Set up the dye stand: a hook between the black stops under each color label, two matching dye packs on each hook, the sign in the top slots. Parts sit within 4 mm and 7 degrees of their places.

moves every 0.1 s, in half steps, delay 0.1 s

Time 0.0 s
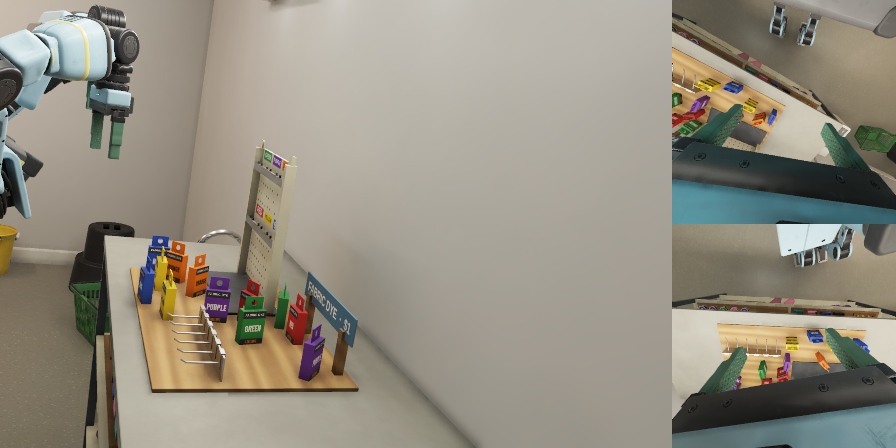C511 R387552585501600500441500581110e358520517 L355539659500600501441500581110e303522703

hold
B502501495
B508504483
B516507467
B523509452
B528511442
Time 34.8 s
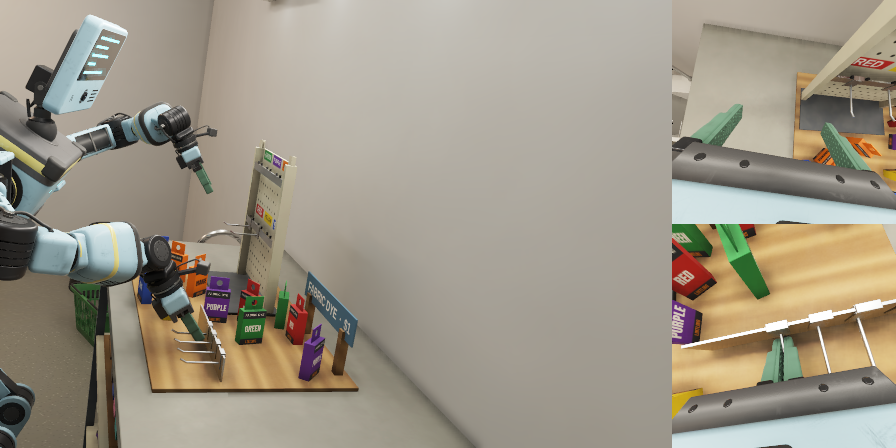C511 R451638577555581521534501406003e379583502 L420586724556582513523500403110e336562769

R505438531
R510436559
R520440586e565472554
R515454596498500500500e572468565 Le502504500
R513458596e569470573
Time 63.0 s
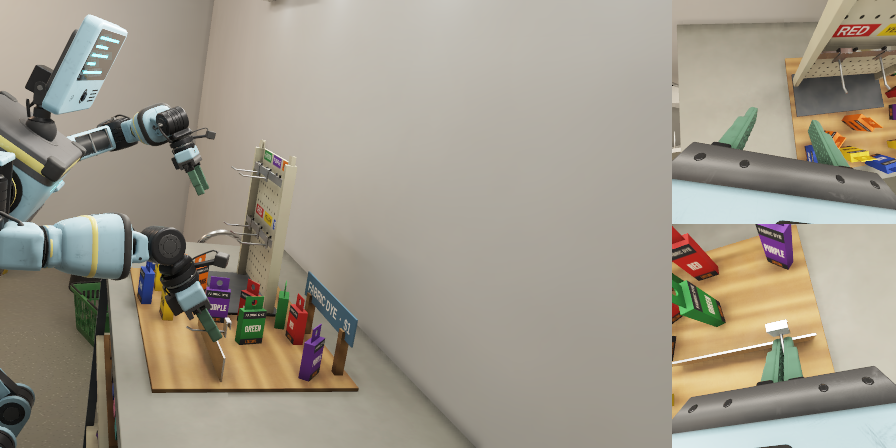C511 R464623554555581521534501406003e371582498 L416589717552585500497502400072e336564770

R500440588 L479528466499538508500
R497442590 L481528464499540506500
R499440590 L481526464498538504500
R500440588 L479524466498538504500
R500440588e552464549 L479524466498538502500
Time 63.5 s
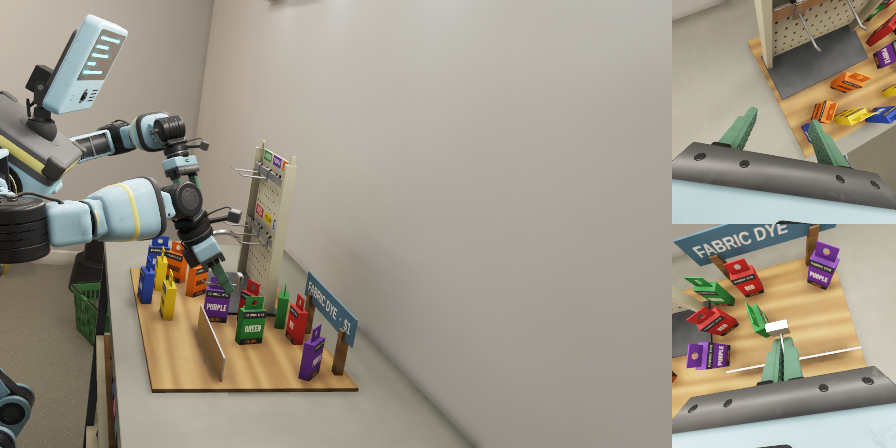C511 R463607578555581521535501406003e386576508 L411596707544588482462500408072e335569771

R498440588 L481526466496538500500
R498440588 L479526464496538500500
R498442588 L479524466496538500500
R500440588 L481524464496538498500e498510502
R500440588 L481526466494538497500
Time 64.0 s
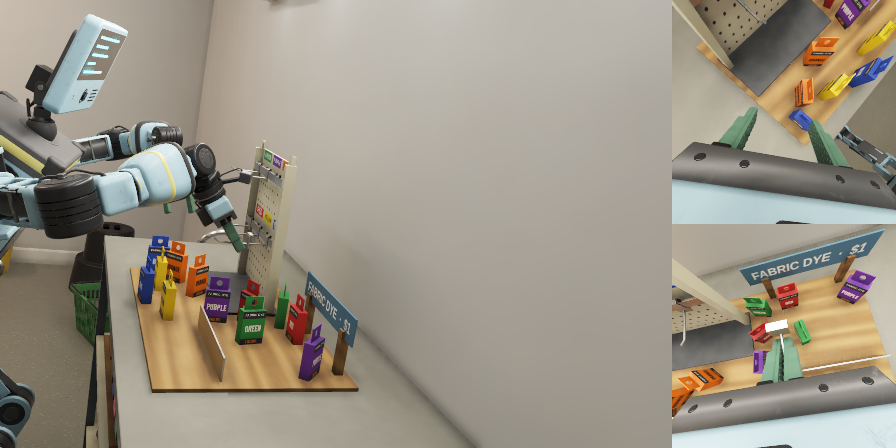C511 R463590603555581521535501406003e400566525 L405603697535587465431499427072e334573772

R497440590e533454577 L479524466494538495500
R498440588e527452579 L479524466492536495500
R500442586e522456582 L479524466493536493500
R500442586 L481526468493534493500
R498440588 L484532476494526495500
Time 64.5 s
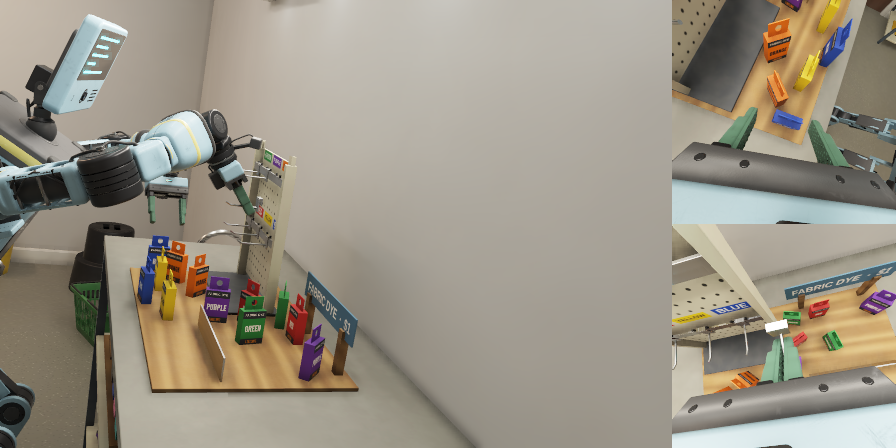C511 R463574627554581521535501406003e407554548 L400610688524583450411499455072e335578772

R498440588 L489532485494518495500
R502444587 L495522493
R507452579500502500500
R521470558
R531488533
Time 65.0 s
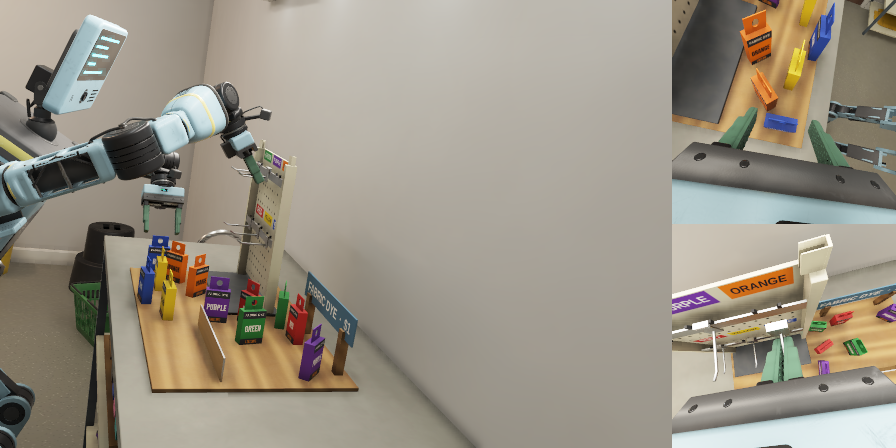C511 R465561649554582520534501406003e407546572 L398615686522581446407500463072e334581773

R523498514
R508500503
hold
hold
hold
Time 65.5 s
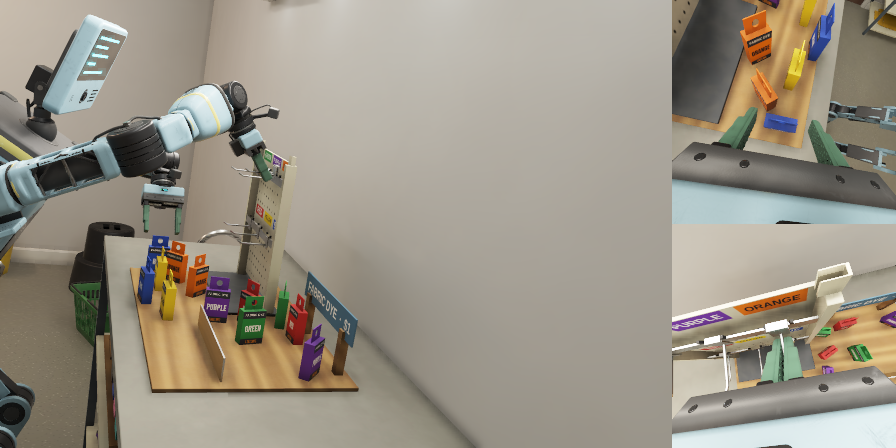C511 R468560650554581521534501406003e407546575 L398615686522581446407500463072e334581773

hold
R504502502500498500506 L500524498502502500497
R508506503502498502500 L498548496
R510508505 L498564496502500500497
R508508503500500502500 L500566500500500498497
R504512502 L498548500500500498497
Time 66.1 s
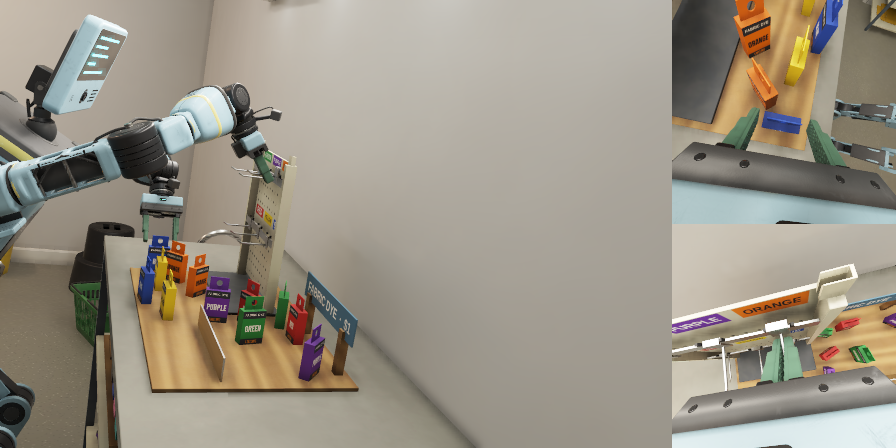C511 R469562651553582522535503406003e408547576 L398625685521582447407501463066e334586772

R500516500 L498524502500500500497
R500520498500500498500 L500508500500500500497
R502520500502500496500 L502502500500500500497
R500512500 L500500500500500500497
R500504500500500500500 L500500500500500500497
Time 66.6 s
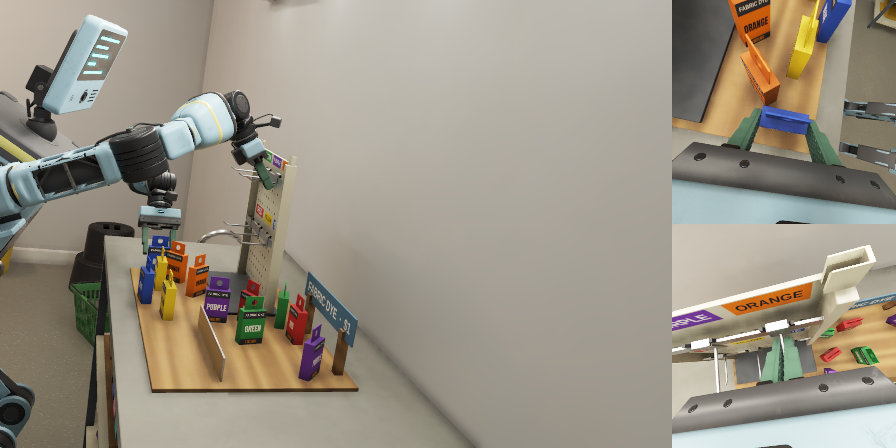C511 R469566651554581522535503406003e409549574 L398630686522582447407501463058e334587773

R500500500 L500500500500500500497
L500500500500500500497
R500500500500500500513 L500500500500500500497
hold
L500500500500500500497
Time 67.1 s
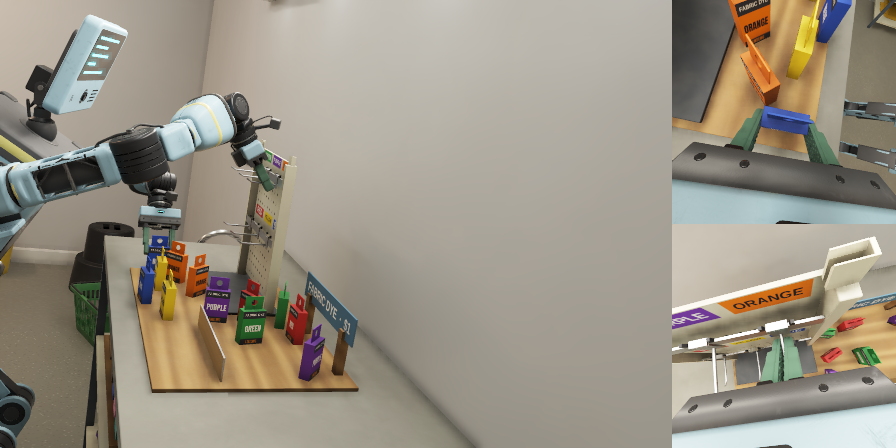C511 R469566651554581522535502406014e409549574 L398630686522582447407501463055e334587773

L500500500500500500497
R498496498 L502496500500498500497
R488478495 L508476503502492502497
R477462490 L516450505506484505500e512470497
R464466480 L526424506507474507497e523456492
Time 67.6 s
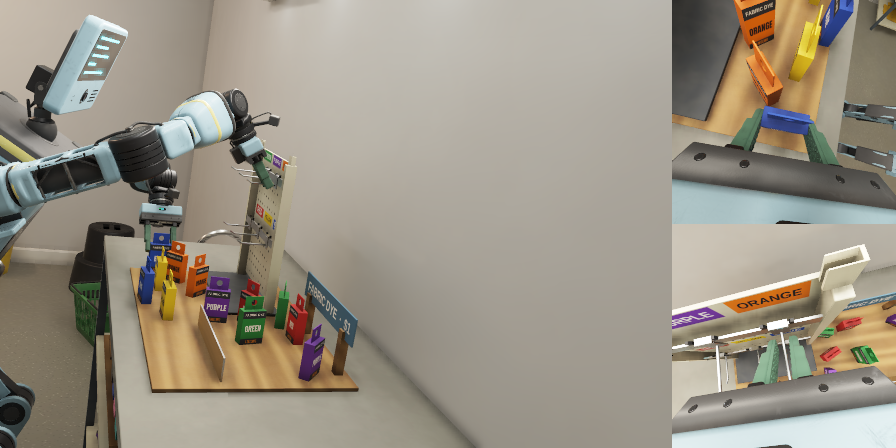C511 R467562650554581522535502406016e408547573 L400625686524583450409500458055e336584772

R458486472500500500540e492486459 L532410505507468507500e528448483
R455526462500500500540 L536408499507466507500
R452558453500498500540 L539414494507464507500
R449578447500498502538 L540424484507462507500
R447578445 L541432474506462505500
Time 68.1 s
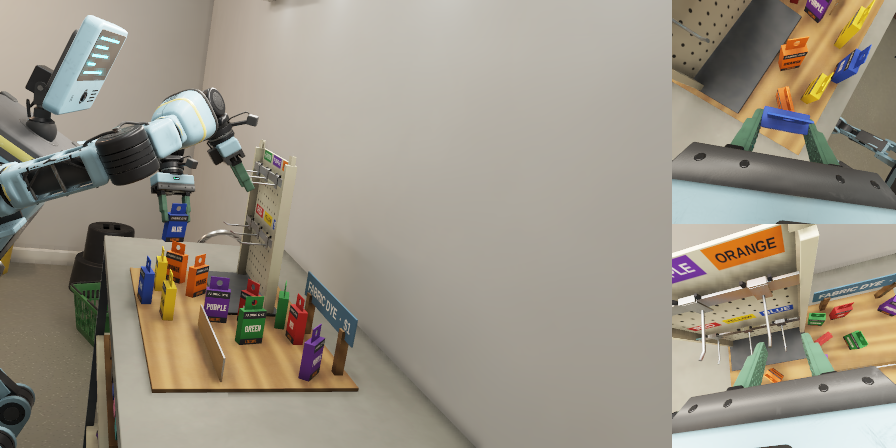C511 R454570639554581523536502407063e408550556 L409602685532588465428498430055e346570766

R447580447 L542446462506462503500
R447580447498498502500 L543456452506462501500e558442439
R447580447 L546470444504462500500
R447578447 L544482440504462498500
R447578447e482534440 L544494440504462498500
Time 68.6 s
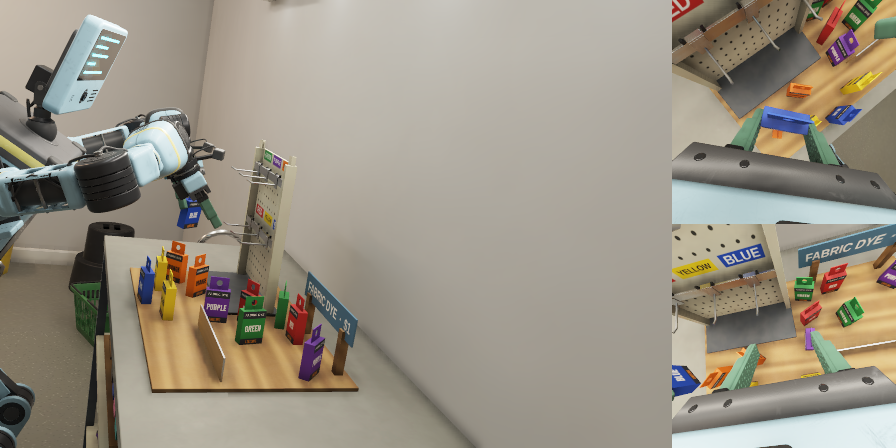C511 R439592625554581522536502407073e405561537 L421591672541590482457501410055e362556749

R447578447e478532440 L544500440502462496500
R447578449500498502500e475534443 L542510440503462494500
R450574451 L540516440503462494500
R465564465 L542522442501462494500
R484550482 L542528442501462492500
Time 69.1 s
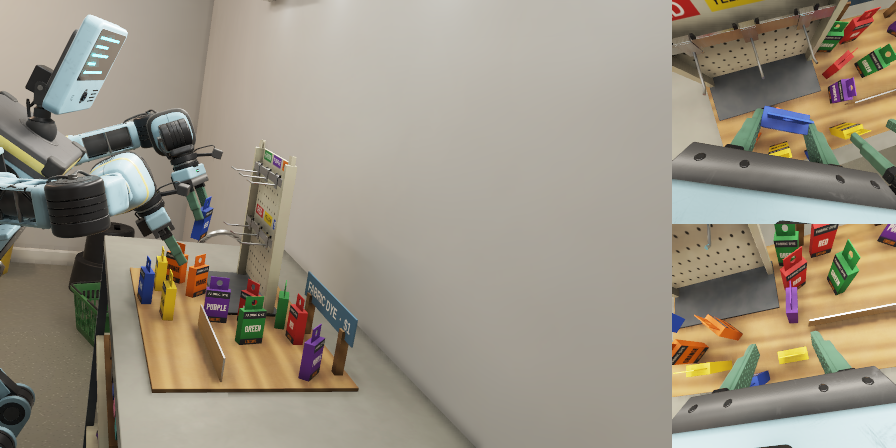C511 R426612612553581523537502407073e399570523 L432594655548588500492504400055e375551726

R494528495 L542534442501464490500
L541538446501464490500
R498500500 L548548458499464490500
L557554475499466488500e521526430
L553548495499474490500
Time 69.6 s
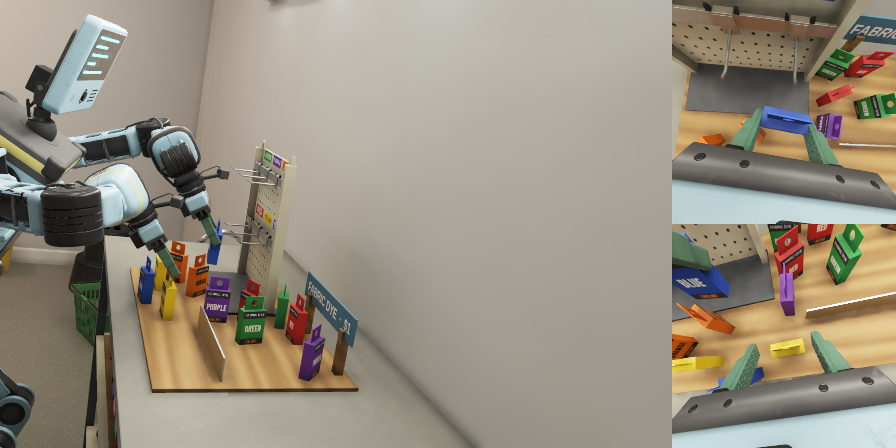C511 R425616611553582522537502407073e399572522 L445606642552583517527503404055e383556703

L540536506499484492500
L521520508
hold
L500498502500500500500
hold
L500500500
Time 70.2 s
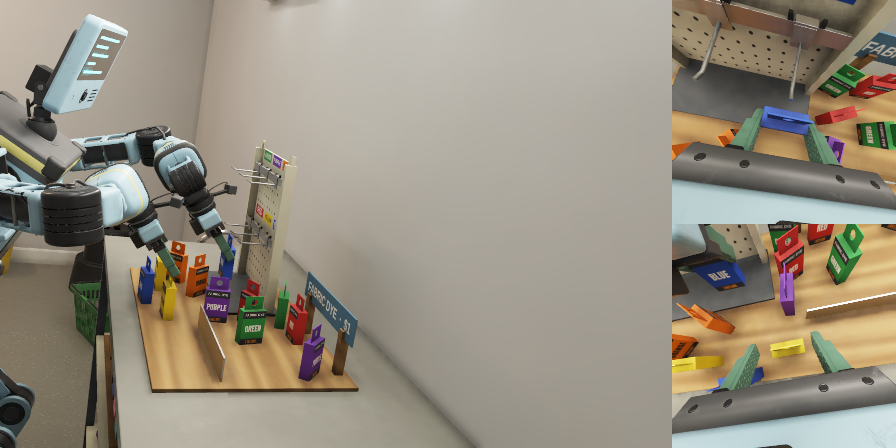C511 R426616611553582522537502407073e399572522 L451611643554582521534501406055e384559699

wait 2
R502524500498500500497 L516498505498500500500
R504548502 L531498513496500498500
R504564502500500500497 L539504516
R500566500e504530504 L539508516
R498548500500500500497 L543508516
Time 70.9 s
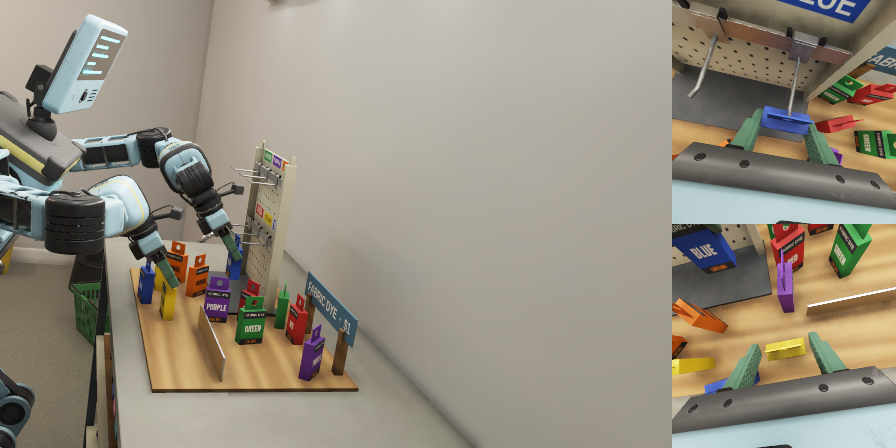C511 R426627611553582522537501407067e400578523 L457611646554582519534499406055e385561699

R498524500 L546504518
R500508500500500500497 L541504516
L533506513
R500500500500500500497 L519504508
hold
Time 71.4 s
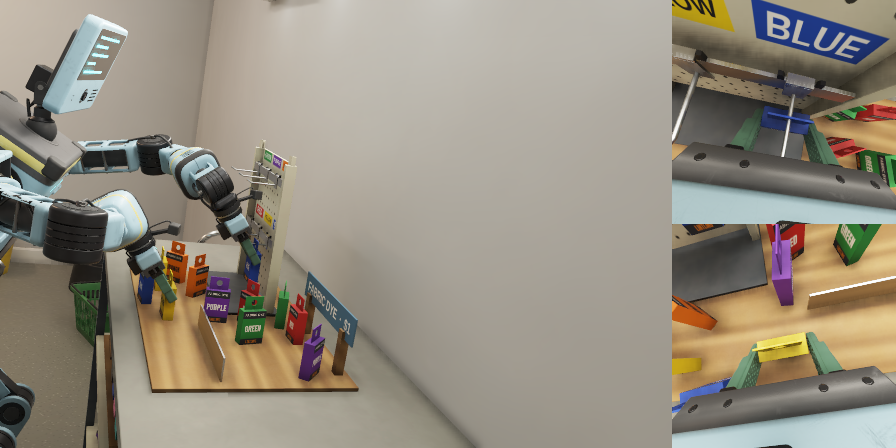C511 R426632611553582522537501407058e400580523 L468613650554582519534499406055e386565696

R500500500500500500497
hold
R500500500500500500497 L500500500500500500513
hold
R500500500500500500497
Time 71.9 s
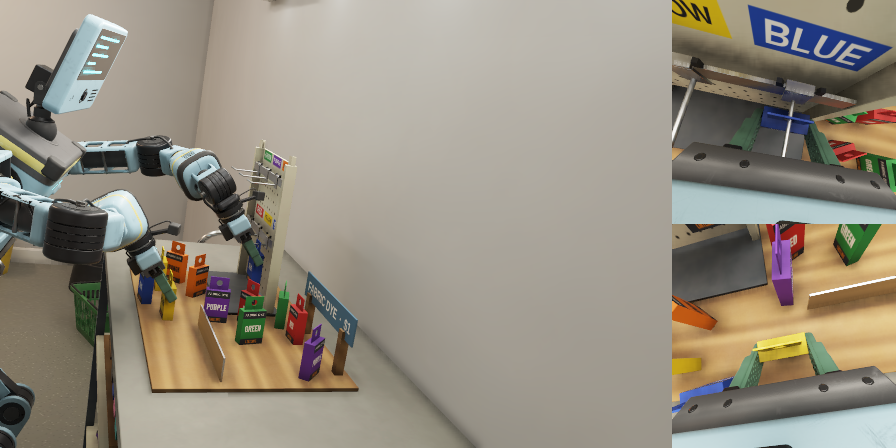C511 R426632611553582522537501407055e400580523 L468613650555581519534499406068e386565696

R500500500500500500497
R500500500500500500497 L496500498
R500500500500500500497 L477500492
R502496500 L455498488500500500504
R508474503 L434492498500502500500
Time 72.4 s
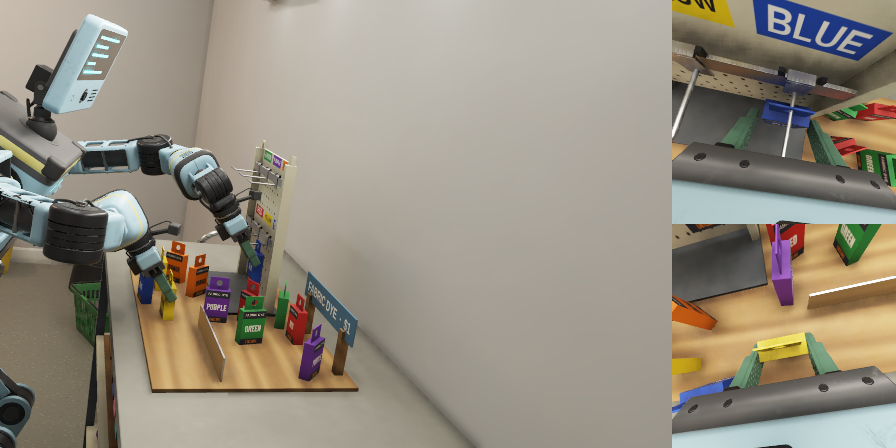C511 R426631611553582521537501407055e400580523 L463613648555581519534499406072e385564699

R514448505500500500497 L420486515500504500500
R521422512 L422480543500506502500e476464582
R527404517e504446516 L429476568500506502500e467464593
R522396526498502500500e509440529 L434474578500506502500e460470599
R510400539e514444542 L434474578500506502500e457478596
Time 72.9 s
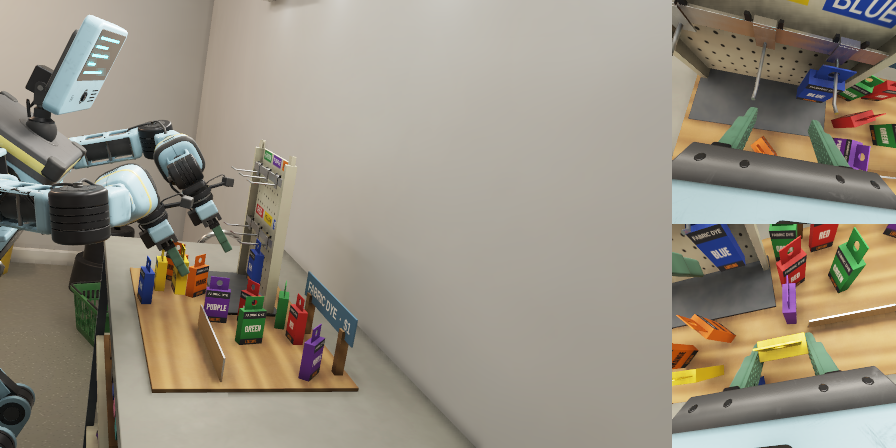C511 R431610615553582521536500407055e401568527 L443608661556581516529499404072e378555721

R489422557e522450560 L434474578500506502500e449480594
R473448576e528456581 L434474578500506502500e441482591
R475468594500502498500e531460597 L434472578500508500500
R488482605 L432474580500508500500
R510490607 L434474578500506502500
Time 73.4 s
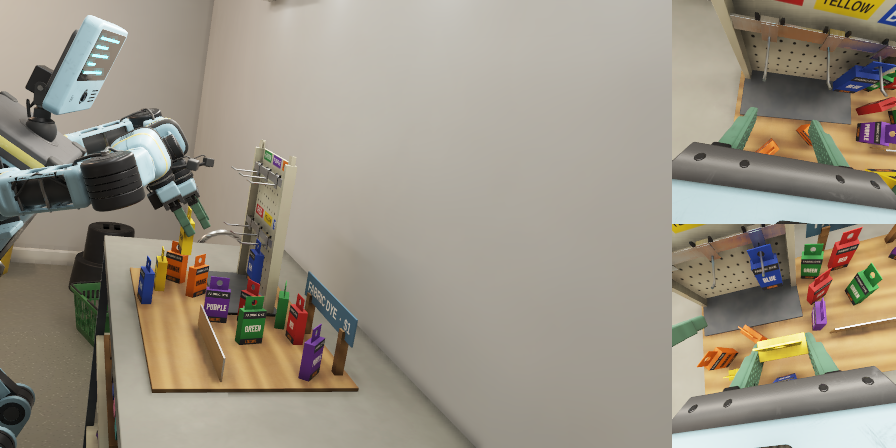C511 R427596637554582520535500406055e409557550 L425600682557581512522499403072e362551746

R528494605 L434474576500506502500
R543504599 L434474576502506502500
R550518591 L436474576500506502500e407508566
R551544575 L439474573500506500500e406518561
R547566553502502498500e507534549 L444478565500506500500e421538553
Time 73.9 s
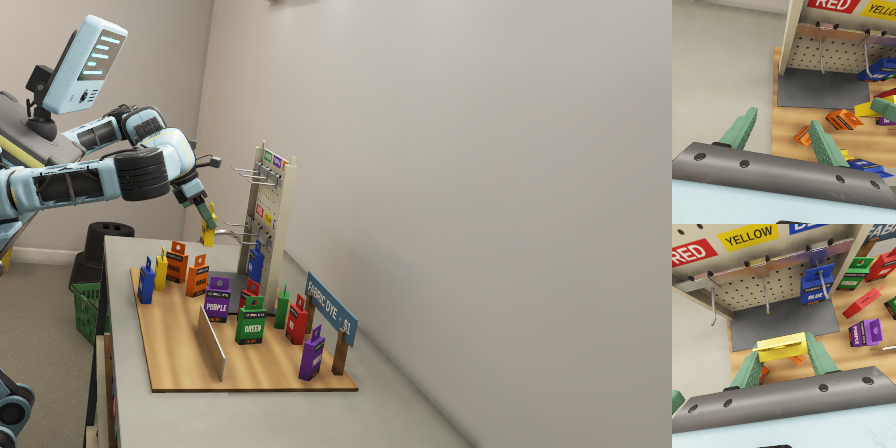C511 R438600663553582520535500406055e413559575 L408593703557581509516499401072e338554765

R537570530 L457490548500504502500e444540537
R525556512 L475500530e464522521
R512530501 L491502511
R504510498 L498500502
hold
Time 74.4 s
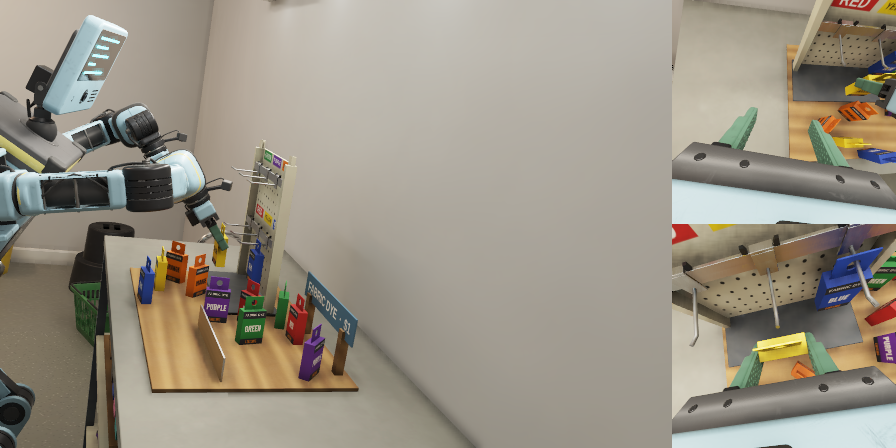C511 R444611667554582520534501406055e414565579 L402592711557582508514499401072e329560771

hold
hold
R516498504500498502500
R529498509
R537504514 L500500500
R539510516
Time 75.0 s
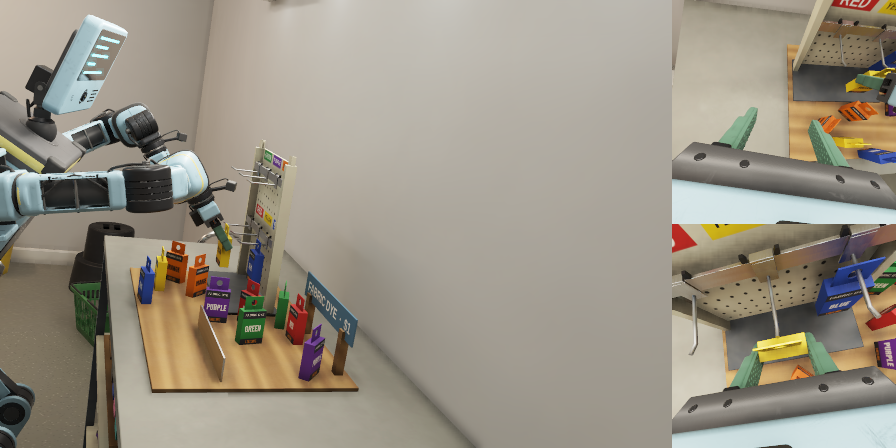C511 R448611668553582521535501406055e414567581 L402592711557582508515499401072e329560771

R545510516
R547506516
R543504516
R533504513
R517504508
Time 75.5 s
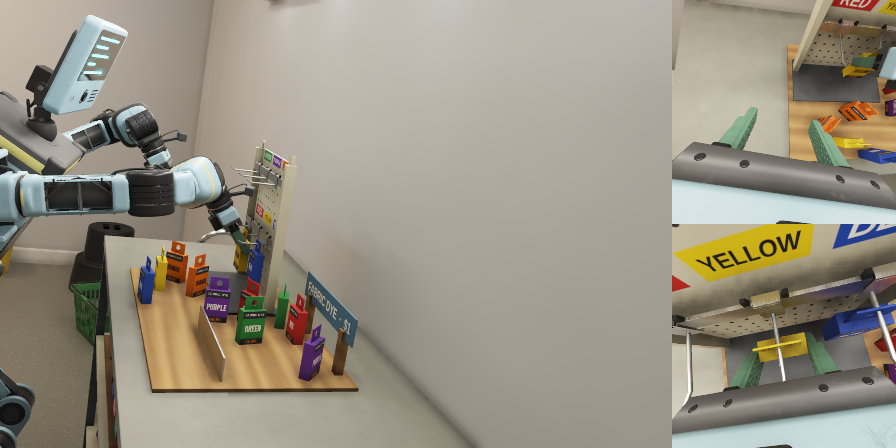C511 R460613673553582521535501406055e414570587 L402592711557582508515499401072e329560771

hold
hold
hold
R500500500500500500513
hold
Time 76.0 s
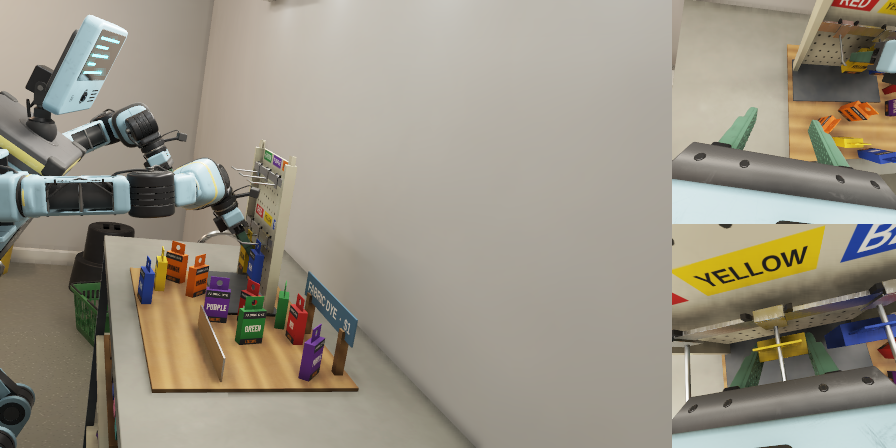C511 R461614673553582521535501406065e414570587 L402592711557582508515499401072e329560771

hold
hold
R488500495 L501498494500502500500
R467500487 L502494482
R453496467500502500504 L506498458
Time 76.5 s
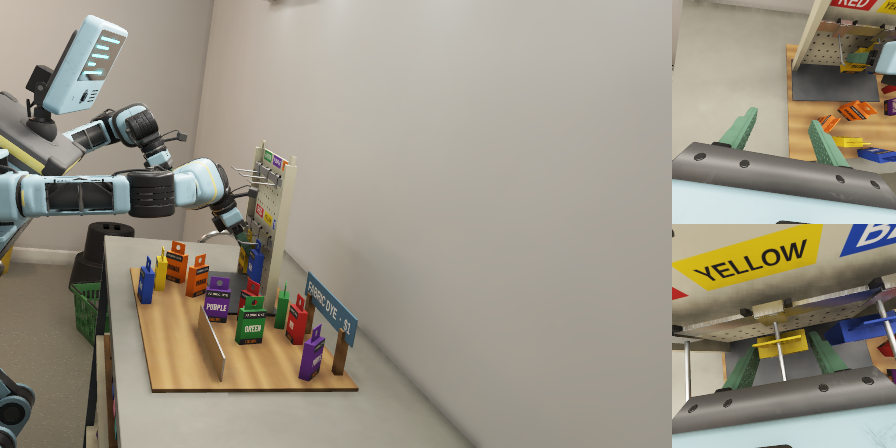C511 R458614672553582521535501406068e414570585 L402591709557582507514499401072e330559770

R451492445e504480440 L509512431502502500500
R467488423500504500500 L511524411
R491482405 L513530403500504500500
R510480396500504502500 L514530399e584476436
R516478395500506502500 L514530397500504500500e583476426
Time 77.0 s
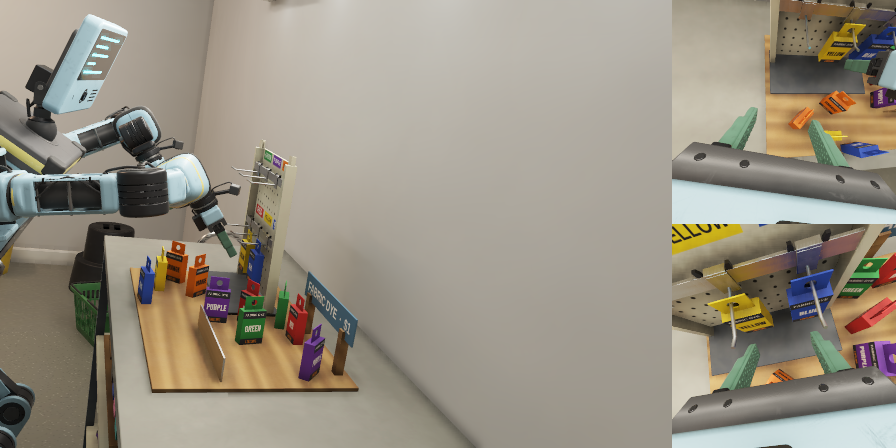C511 R452610651554582519532501405072e414566564 L404597686557582507512500401072e351552757

R514480395 L512528399e580482419
R516480397498504500500 L511528401500504500500e574490415
R520480399498504500500 L513528401e569496412
R522480400500506500500 L513530401498504500500e561500407
R524482398 L511530401
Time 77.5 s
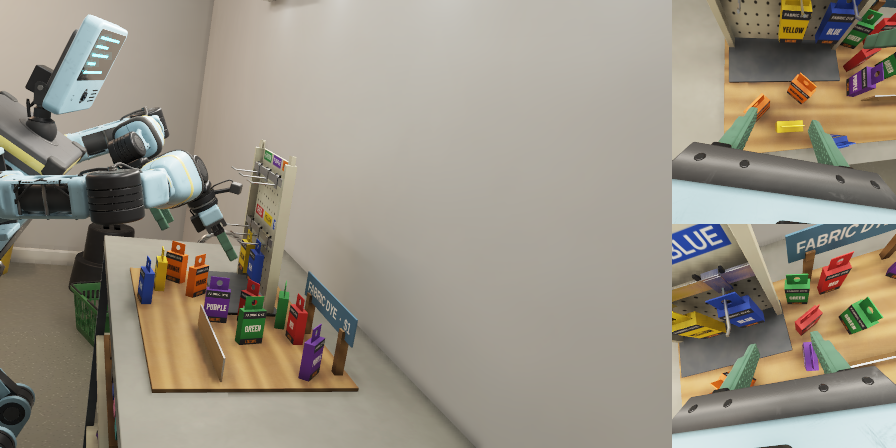C511 R456604622555582517528501404072e407565539 L408605658557582505508500400072e371550732

R524480398500504502500 L511528403500504498500
R526480400498504502500e460500432 L510526419
R530482400498506500500 L507524444
R529482402500506500500 L505516470498502500500
R534482401500504500500 L501508488
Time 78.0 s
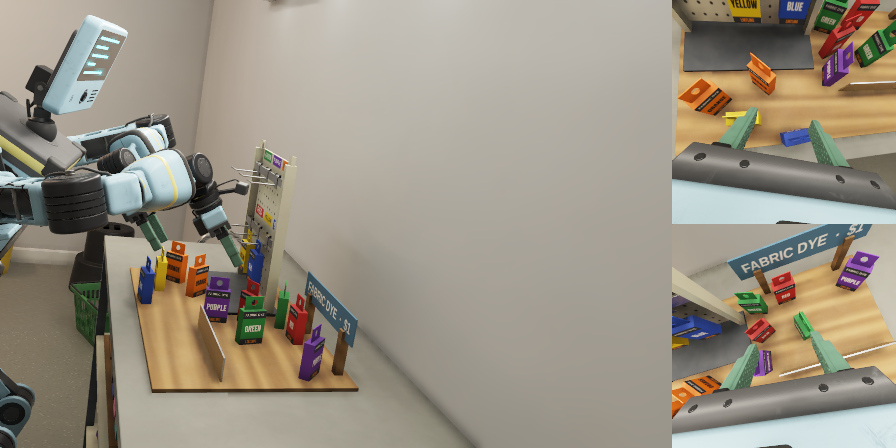C511 R463599594555582514524501403072e397567521 L410612639557582504506500400072e380553714

R536482401500504500500
R535482403500506500500
R537482403e469500469
R537484403498504500500
R537482405498506500500
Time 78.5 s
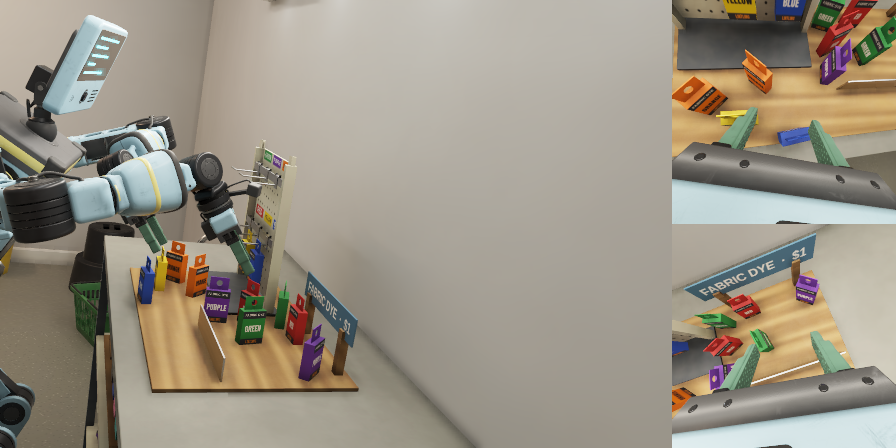C511 R473594567556582512520501402072e388569511 L410612639558582503506499400072e380553714

R535484407
R529490424500504500500
R519498450
R511504473
hold
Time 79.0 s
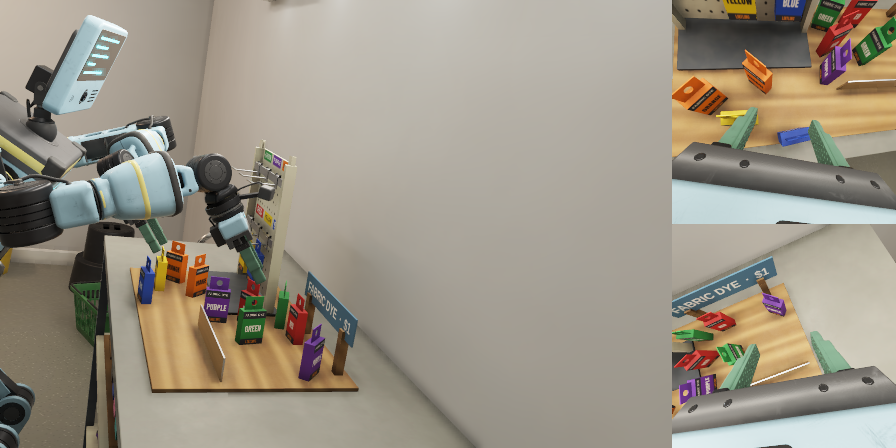C511 R479593550556582511518501402072e385571508 L410612639558582503506499400072e380553714

hold
hold
hold
B500500501
B500497511
B501492527
